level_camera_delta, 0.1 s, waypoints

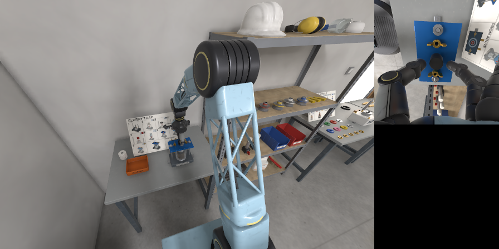R -46 646 662, 0 100 0, -28 0 96, 44, tips 0 -35 176, 30 125 157, 0 32 178, -30 125 156. Camera 1656, 0 61 79, 100 0 0

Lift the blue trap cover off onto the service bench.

R499509500500499500486t500509500i500500500m500493500r500499500
